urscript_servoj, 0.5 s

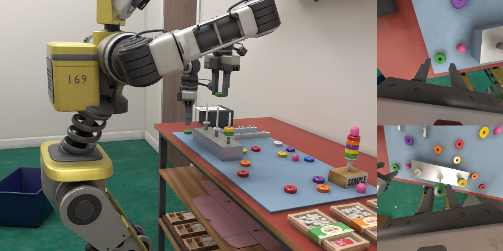R joints 112 12 -99 94 112 -85 58, 396 15 204, 0 0 -100, 36 -93 0, 30. L joints 92 57 -103 117 86 -79 31, 387 223 61, 0 0 -100, -49 -87 0, 44. Torso joints 367. Base. Camera -208 -993 386, 43 87 -25, 90 -43 4
servoj([1.9608, 0.2057, -1.7261, 1.6326, 1.9532, -1.4836, 1.0117]) # right
rq_move(185) # right
servoj([1.6082, 0.9892, -1.7978, 2.0405, 1.4995, -1.3835, 0.5441]) # left
rq_move(152) # left
set_torso([0.367])
set_base([0.000, 0.000, 0.0000])

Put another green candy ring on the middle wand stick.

servoj([1.9272, 0.2132, -1.7487, 1.6725, 1.9148, -1.4448, 1.0372]) # right
rq_move(200) # right
servoj([1.5632, 0.9845, -1.8148, 2.0293, 1.4548, -1.3436, 0.5476]) # left
set_base([0.000, 0.000, -0.0002])
